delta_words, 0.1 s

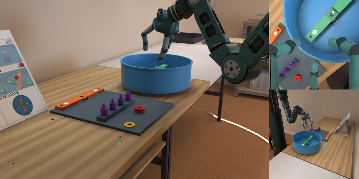R 82 194 1058, -27 90 33, 91 35 -22, 65, tips 0 -41 152, 36 21 152, -35 20 152. Base. Camera 370, 0 31 95, 100 -1 0

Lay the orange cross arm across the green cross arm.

R left 3 down 2 tipaway 0t500500500i500500500m500500500 B527501548
